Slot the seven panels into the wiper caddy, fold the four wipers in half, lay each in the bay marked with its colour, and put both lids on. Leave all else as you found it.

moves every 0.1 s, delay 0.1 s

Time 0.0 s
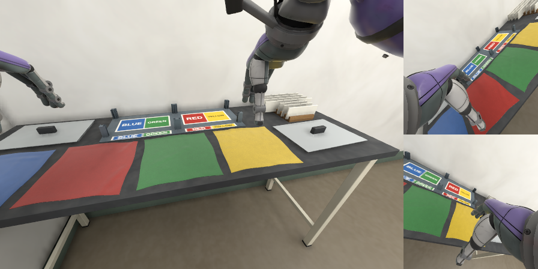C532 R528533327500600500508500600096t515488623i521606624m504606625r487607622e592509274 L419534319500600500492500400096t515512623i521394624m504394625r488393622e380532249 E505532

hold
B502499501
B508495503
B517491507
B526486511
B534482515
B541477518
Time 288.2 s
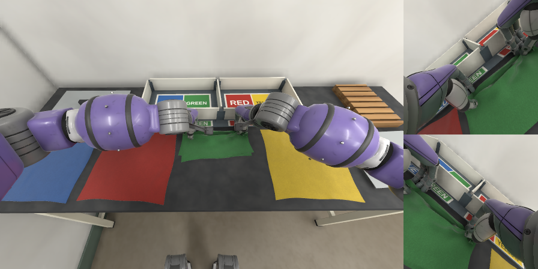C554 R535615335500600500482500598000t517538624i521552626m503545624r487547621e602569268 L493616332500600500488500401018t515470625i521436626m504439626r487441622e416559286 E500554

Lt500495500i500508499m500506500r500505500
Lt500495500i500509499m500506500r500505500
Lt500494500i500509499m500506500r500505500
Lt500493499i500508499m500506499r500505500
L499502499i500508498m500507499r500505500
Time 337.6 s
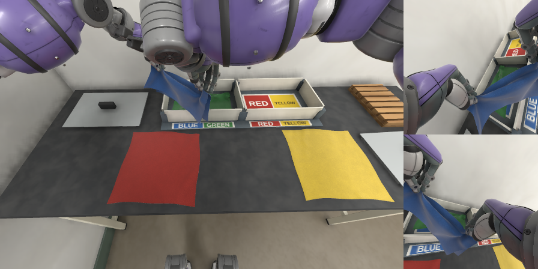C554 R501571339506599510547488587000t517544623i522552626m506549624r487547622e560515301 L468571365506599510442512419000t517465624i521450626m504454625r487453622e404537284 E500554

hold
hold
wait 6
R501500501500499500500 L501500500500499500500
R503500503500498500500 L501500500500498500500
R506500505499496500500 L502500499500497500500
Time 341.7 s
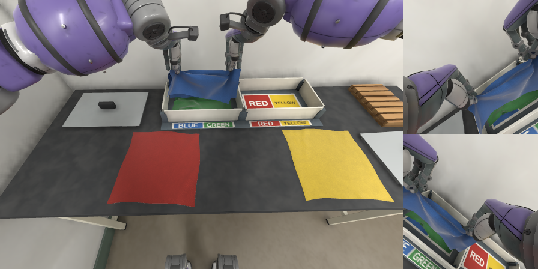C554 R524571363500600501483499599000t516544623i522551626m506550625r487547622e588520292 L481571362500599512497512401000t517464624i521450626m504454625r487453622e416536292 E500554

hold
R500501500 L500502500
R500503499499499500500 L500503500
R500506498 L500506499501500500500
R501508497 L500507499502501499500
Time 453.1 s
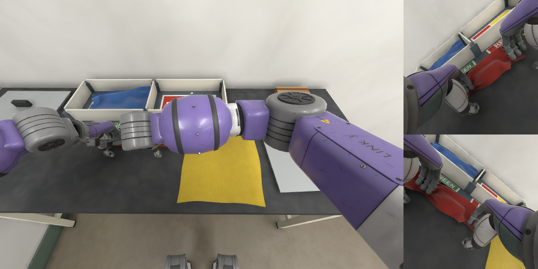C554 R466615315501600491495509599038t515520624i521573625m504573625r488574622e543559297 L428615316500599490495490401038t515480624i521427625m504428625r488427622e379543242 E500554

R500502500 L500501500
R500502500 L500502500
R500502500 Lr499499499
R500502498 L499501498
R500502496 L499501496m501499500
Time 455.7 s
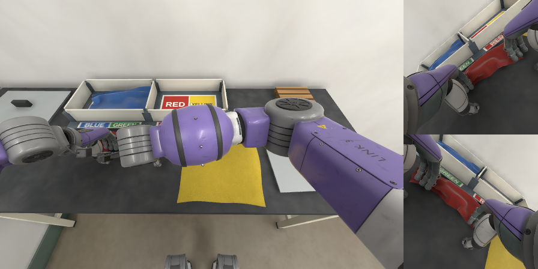C554 R467616308501600491495509599038t515520624i521572625m504574625r488574622e543562296 L427614309500599490494490401038t515480624i521427625m504427625r488426622e377539236 E500554

Rm500499500 L500495503
L500495504
L500496505
L500498505
Ri500499500 L501499506
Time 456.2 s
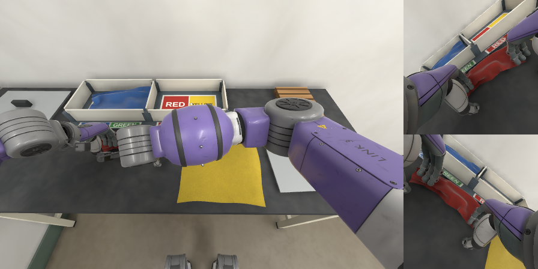C554 R467616308501600491495509599037t515520624i521572625m504573625r488574622e543562296 L427611311500599490495490401038t515480624i521427625m504427625r488426622e377539237 E500554

L501499506
Rm500500501 L500499506
L499499506
L500500506
L501500506
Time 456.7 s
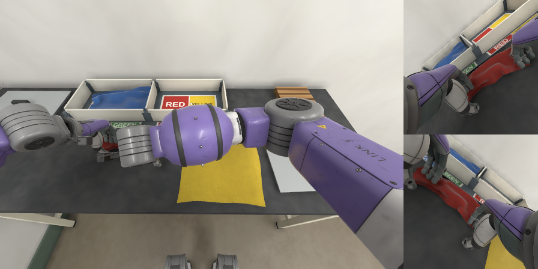C554 R467616308501600491495509599037t515520624i521573625m504573626r488574622e543562296 L427610314500599490495490401038t515480624i521427625m504427625r488426622e378541239 E500554

Rm500500499 L501500506
L500502505
Ri499500500 L500504504
L500506503
L500506502
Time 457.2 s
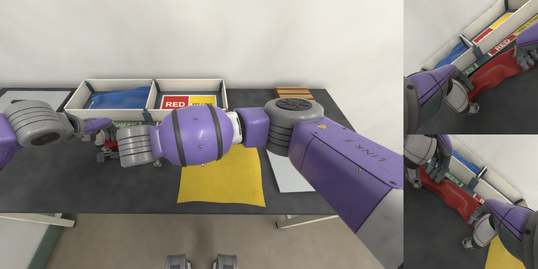C554 R467616308500600491495510599038t515520624i521573625m504573625r488574622e543562296 L428611316500599490495490401038t515479624i521427625m504427625r488426622e378542241 E500554

L500506501
L500506501
Ri501500500 L500506501
L500505501
L500504501
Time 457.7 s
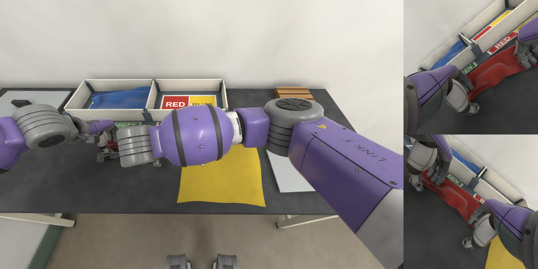C554 R467616308500600490495510599038t515520624i521573625m504573625r488574622e543562296 L428614317500599490495490401038t515480624i521427625m504427625r488426622e379544242 E500554

Rm500500501 L500503500
Ri500499501
Lm499499500
Lr499499500
hold
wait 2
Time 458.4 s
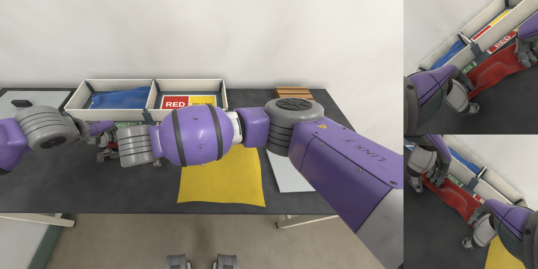C554 R467616308500600491495509599037t515520624i521572626m504573626r488574622e543562296 L428615317499599490495490401038t515480624i521427625m503427625r487427622e379544242 E500554

Ri500500499 L499501500
L499502500m501499500
hold
L500502500r501500500
Rm500501500
L500502500m500499501
hold
L500502500i500501500
L500503500
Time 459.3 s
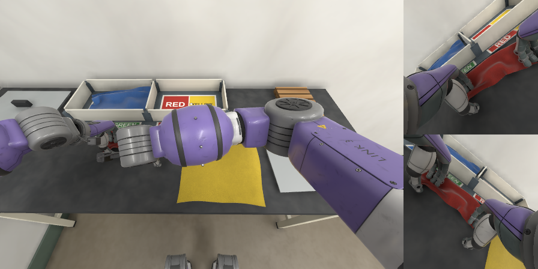C554 R467616308501600490495510599038t515520624i521573625m504573625r488574622e543562296 L428616317500600490495490401038t515480624i521427625m504427625r488427622e379544242 E500554

Lr499500500
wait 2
Li500500501
L500502498m499498500
R500502499m499501500 L500503495
L499503493i500499500
R501503498i500500501 L499503492
R501503498i500499501 L499503491i500501500
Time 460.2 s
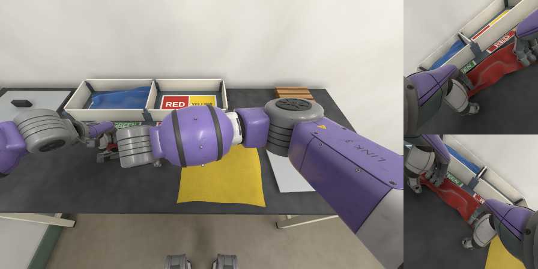C554 R467616308500600491495509599038t515520624i521574625m503573625r488574622e543562296 L427616316500600491494491401039t515480624i521425626m503426625r487427621e378544241 E500554

R501503498 L499502491i500502500m501501500
R501503498m501500500 L499502491
L499503491i500503499
R501503497i500497499 L499502491i500503499
Rm500499500 L499502492i500503499
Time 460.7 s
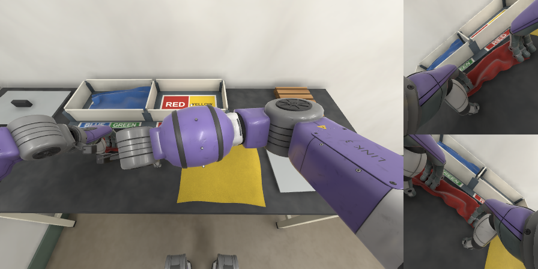C554 R467616307500600491495509599039t515520624i521575626m504574625r488574622e543562296 L427616312500600491494491401039t515479624i521425626m504426625r487427621e378542239 E500554

R501503497i500496499 L499502492i500503500
Ri500495499 L499501492
R501503497i500494499 L499502491
L499502491m500502500
R500502497 L499502492m500501500
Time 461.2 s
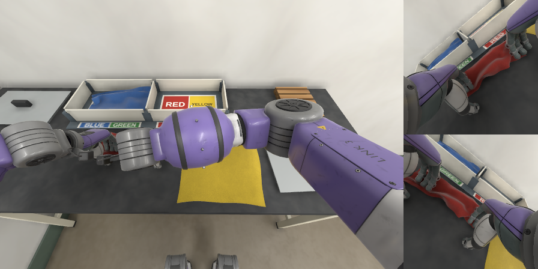C554 R467616306500600491495509599038t515520624i521574625m504573625r488574622e544562296 L427616308500600491494491401039t515479624i521425626m504426625r487427621e377540236 E500554

Ri500495500 Li499504499
Li499505499
R500502499
Ri499497500
hold
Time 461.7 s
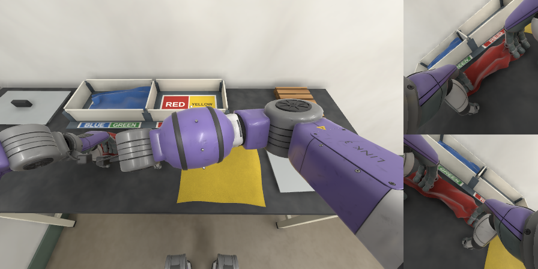C554 R467616306500600491495509599037t515520624i521572626m504573625r488574622e543562296 L427616307500600490494490401037t515479624i520429625m504427625r487427621e377539235 E500554

Li501501500
Ri500498499
R501503496 L499502496i501500500m499500500
R501502493 L498502493i500499501
R502502491i500498500 L497502491
R501502491i500499500 L497502490m500502500
R501502491 L497503490i500502500m500501500
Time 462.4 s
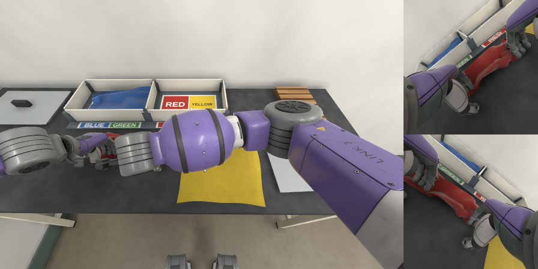C554 R468616304500600491495509599037t515520624i521571625m504574625r488574622e543563296 L426616305500600491494491401039t515480624i521425626m503426625r487427621e376538234 E500554

R501502491i500501500 L497503490
R502502491 L497503490i500505499
R502502491m500498500 L497503489i499506499m501500500
R501503491 L497502489i499506499
R501503491 L497502490i499505499
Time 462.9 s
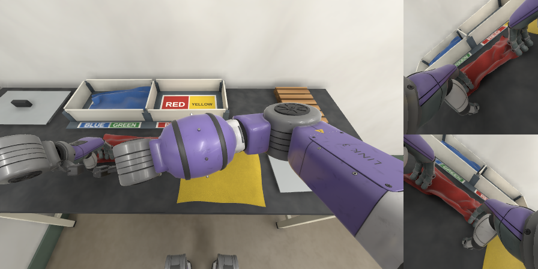C554 R468616300500600491495509599039t515520624i521575625m504573625r488574622e544564295 L425616301500600491494491401039t515479624i521426626m504425625r487427621e376535231 E500554

R502502490 L497502490m500502500
R502502489i500494500m500501500 L497502490
R502502490i500493500 L498502490m500503500
R501502491i499493500 L497502490i500501500
R501503491i499493499 L497502490m499503500
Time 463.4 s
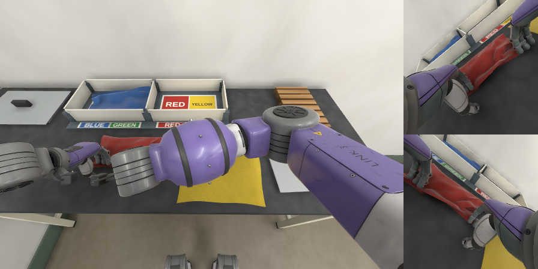C554 R469616296500600491495509599039t515520624i521576626m504573625r488574622e544565294 L424616297500600491494491401037t515479624i521429625m504426625r487427621e375532228 E500554

R501502491 L497502490
R502502490i500494499 L498502490i501501500
R502502490 L497502491
L498502493
Ri500498500 Lm501500500
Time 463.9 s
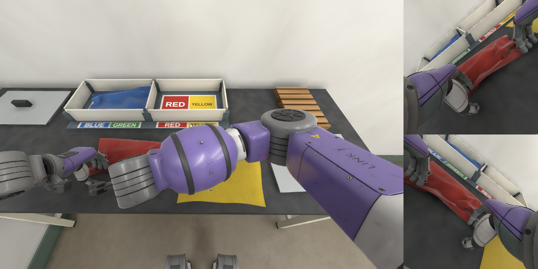C554 R470616292500600491495509599037t515520624i521571625m504573625r488574622e543566294 L423616293500600491494491401038t515480624i521426625m504428625r487427621e375529226 E500554

hold
Ri500499500 Li499503499
Rt500499500i499501500m500501500r500501500 Lt500502500i499502499m500498500r501498500
R500500499t500494500i499507500m500506500r500506500 L499500499t500506500i499496500m499492500r501494500
R500497500i499508500 L499498499i499495500m499491500
R500492501501500499500i500508500 L499493500500499500500i499495500m500492500r500496500
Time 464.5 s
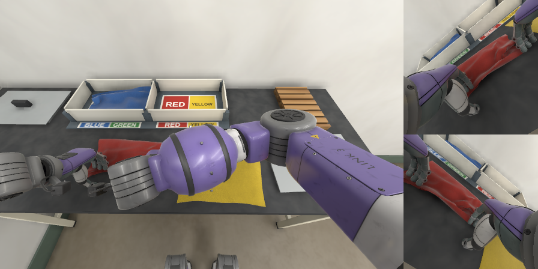C554 R470616291501600490495510599043t515517624i520574625m504577625r488577622e543567294 L423616292500600490494490401045t515483624i521424625m504423625r488423622e375528225 E500554

R499488502 L500489502501499500500i500497500m500499500
R497486504502500500500i501501500 L499486504502499500500
R497485506 L498487505502500500500i501500500
R495488510503501500500 L498489508502500500500
R494492514503501500500 L497492512503500500500
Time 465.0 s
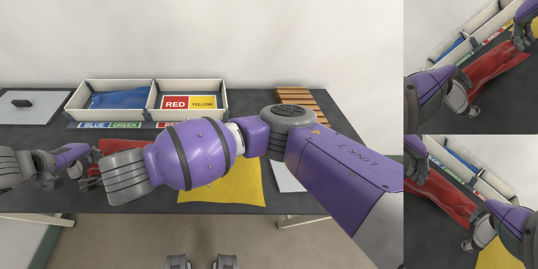C554 R469611293501600492495508600050t515514624i521580625m504579625r488579622e542564295 L423611293500600492496492400050t515485624i521421625m504420625r488420621e376526223 E500554

R493495517503500500500e496491504 L496495515503499500500
R493497518503500500500e497491504 L496496516503500500500
R493498517504500500500 L497497515503500500500
R494498515 L497498514503500499500
R496498511502500501500 L497499510
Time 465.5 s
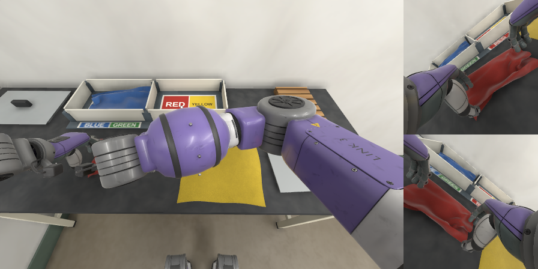C554 R465608302501600499496501600050t515514624i521580625m504579625r488580622e539560296 L421608301500600498496498400050t515486624i521421625m504420625r488420621e375527225 E500554

R497499507 L498499507502500500500
R499500504501500500500 L499499504
hold
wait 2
R500500499t500504500i500496500m500496500r500496500 Lt500496500i500504500m500504500r500504500
R500500497t500507500m500498500 L500502499t500493500m500502500
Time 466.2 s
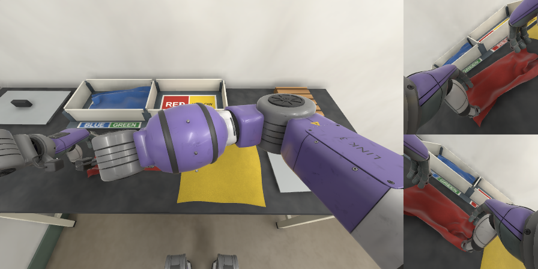C554 R464607305501600500496500600050t515514624i521580625m504579625r488580622e539560296 L420607304500600500496500400050t515486624i521421625m504420625r488420621e375528226 E500554

R500501496499500500500t500501500i500499500r500499500 L499503499t500499500i500501500r500501500
R500501495498500500500t500505500i500497500m500498500r500499500 L499503499t500496500i500502500m500502500r500501500
R500501495t501516497i499490499m500494499 L499503499t501484497i499509499m500506499
R500501494498500500500t500502500i500498500m500499500 L499503499t499500500i499500500m501500500
R500501494498500500500t499495500i500502500 L499503499i500498500m500500501
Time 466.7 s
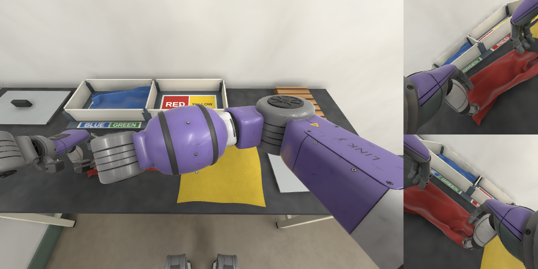C554 R464607303501600499496501600035t516524624i521573625m504574625r488576622e539560296 L420608303500600500496500400036t516477624i521427625m504425625r488424622e375528226 E500554

R500501494498500500500t499491501 L499503499501500500500m500499501
R500501494498500500500 L499503499t500504500
R500501494498500500500 L499503499
R500501494498500500500 L499503499
R500501495 L500503499
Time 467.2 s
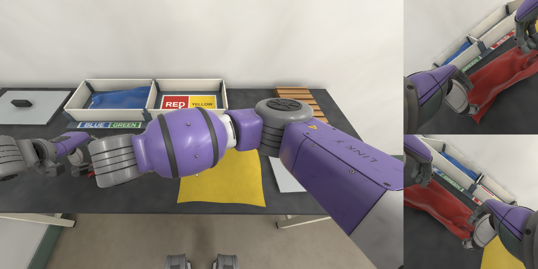C554 R464608299501600495496505600041t515519624i521575625m504575625r488576622e538561295 L419610303500600501496501400042t515482624i521425625m504425626r488424622e375528225 E500554

R500501495498500500500 L500503499
R500502494 L500504499
R500503494498500501500 L499504500
R500503495 L499504500
R500503496498501500500 L499504500
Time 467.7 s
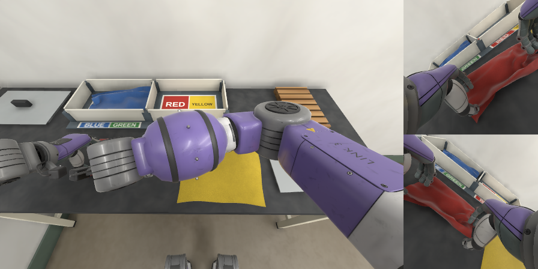C554 R464609296500600492496508600041t515519624i521575625m504575625r488576622e538563295 L419612302500600501496501400042t515482624i521425625m504425626r488424622e375529226 E500554

R500504497e499499500 L500504499
R500506498 L500504500
R500506499 L500503500
R500507498 L500503500
R500506499 L500503500
